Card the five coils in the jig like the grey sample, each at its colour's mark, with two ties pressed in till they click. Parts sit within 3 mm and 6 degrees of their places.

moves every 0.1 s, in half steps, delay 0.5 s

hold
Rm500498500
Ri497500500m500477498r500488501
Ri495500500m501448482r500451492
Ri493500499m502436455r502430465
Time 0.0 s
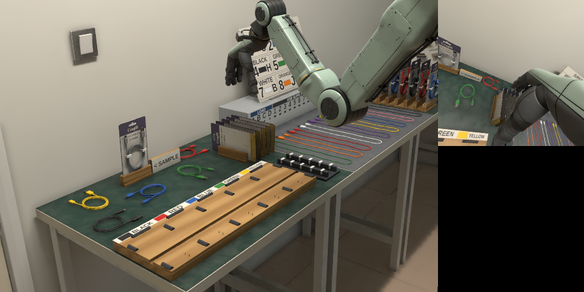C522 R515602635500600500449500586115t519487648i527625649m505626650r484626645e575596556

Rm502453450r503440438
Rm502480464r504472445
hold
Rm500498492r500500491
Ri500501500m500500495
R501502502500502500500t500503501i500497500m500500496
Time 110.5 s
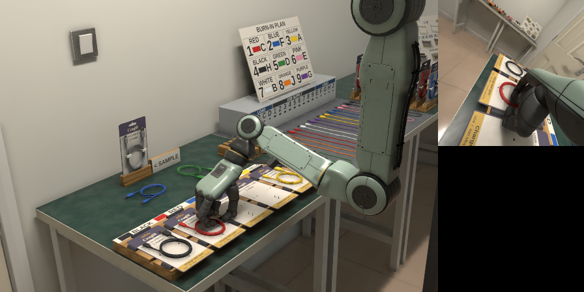C522 R493666538495600497419495442008t522537629i524576631m508553589r487549579e582632509

R485500541496532484500
R487500540499532485500
R487500540499532485500
R487502540499532485500
R487502540499532485500
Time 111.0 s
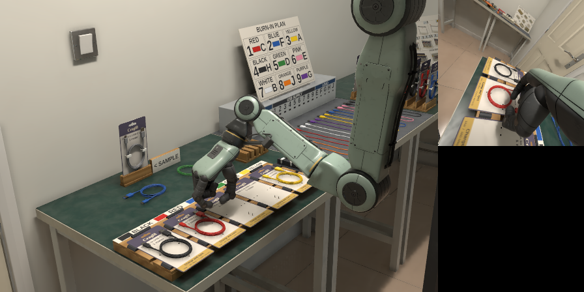C522 R491657545505600495408502460008t522537629i524576631m508553590r487549579e576632514

R487500540499534485500
R485498541499534485500
R487500540499532485500
R488502542500532487500
R486502543500534487500
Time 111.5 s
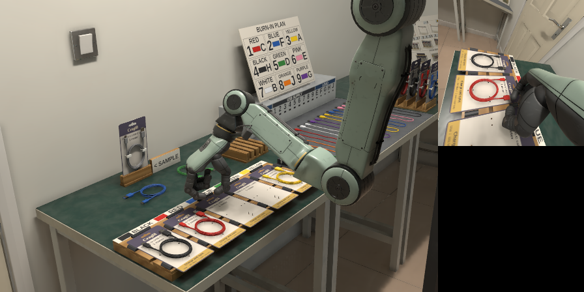C522 R488657555516598490402515487008t522537629i524576631m508553590r487549579e568631521

R488500542503534487500
R488500542504534491500
R488500542506534495500
R489500544508534494500
R489500544508534494500
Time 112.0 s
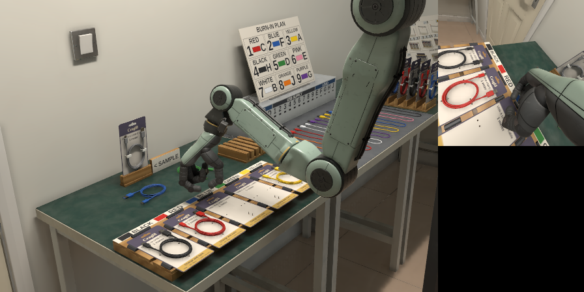C522 R485657566526595480406529518008t522537629i524576631m508553590r487549579e560628527

R488500542508534494500
R488500542508536494500
R490500541508536494500
R490500541508534494500
R488500542508534494500
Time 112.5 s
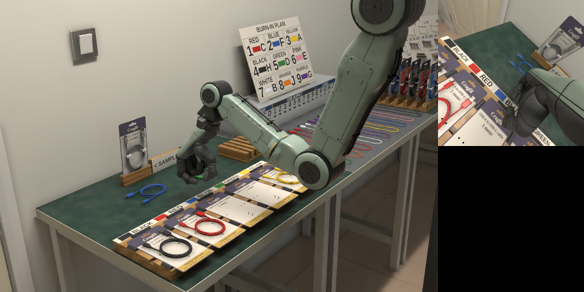C522 R481657578526593475420535549008t522537629i524576631m508553590r487549579e554626532

R489500544509534495500
R489500544509534495500
R489498544512534496500
R488498542513534500500
R490500541516534501500
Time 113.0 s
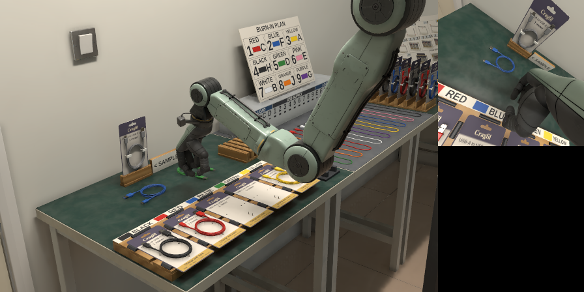C522 R478657591522593472448536577008t522537629i524576631m508553590r487549579e548622536

R491500543517532502500
R488498542518530504500
R488500542520530503500
R488500542520532503500
R488500542520532503500
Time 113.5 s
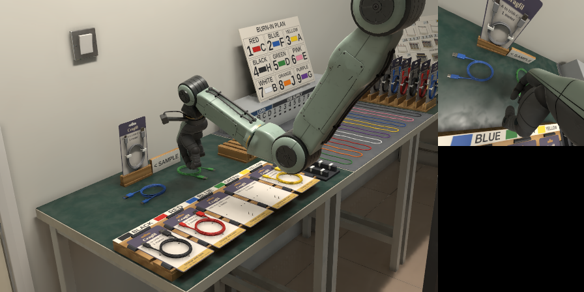C522 R475657604515596475478528594008t522537629i524576631m508553590r487549579e542619540

R490500541518532504500
R488500542518530504500
R488504542520530503500
R488508542520530503500
R491526530513524503500
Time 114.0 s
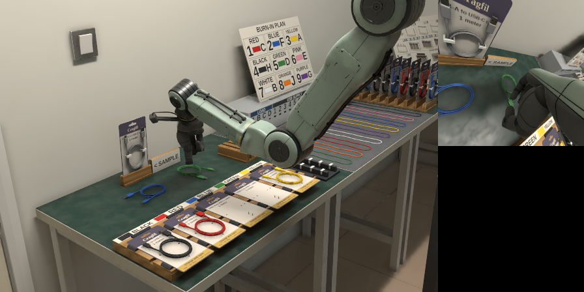C522 R471657617507599489507511599008t522537629i524576631m508553590r487549579e537615542

R495544516507514501500
R499536507
R501514502503500501500
hold
hold
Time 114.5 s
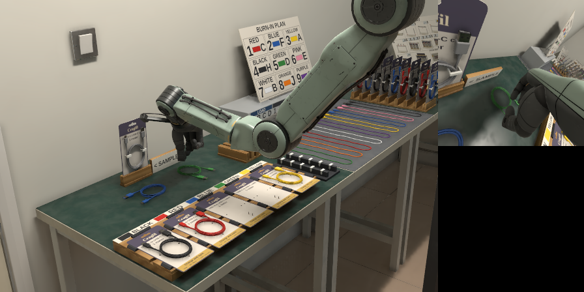C522 R468660628502600503535496594008t522537629i524576631m508553590r487549579e530609546

R501524497
R503546496
R503542496
R502528499
R500522500
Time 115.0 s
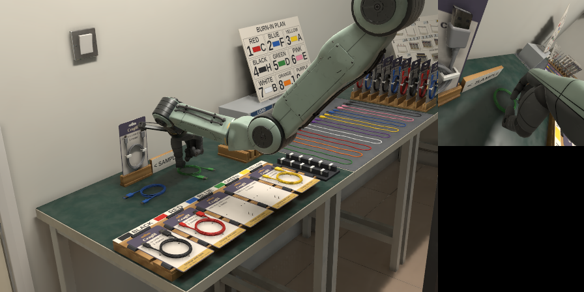C522 R468665630502600505537494593008t522537629i524576631m508553590r487549579e529609547

R500520500
R500512500
hold
hold
Rt500502501i500496500
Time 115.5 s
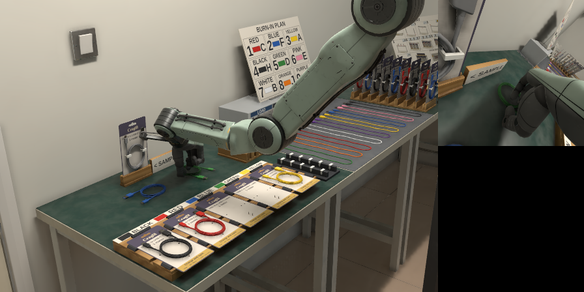C522 R468674629502600505537494593008t522537629i524576631m508553590r487549579e529609547

Rt500504501i500495500
Ri500495500
Ri501495500
Rt500502500i500495500
Ri501495500
Rt500503500i500495500
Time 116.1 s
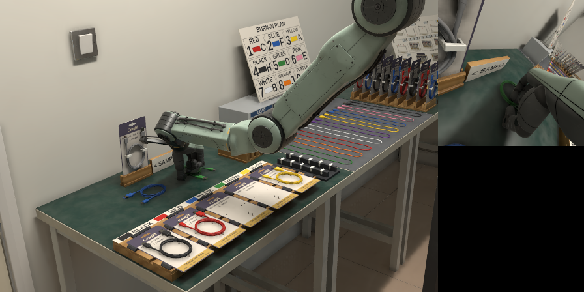C522 R468676629502600505536494593007t522538628i524574631m508553590r487549579e529609547

Rt500504500i500499500
Rt501503498i501497498m500500499r500500499
Rt501507496i501493496m500499496r500500497
Rt502510494i502489493r500500496
Ri502490494m500500496
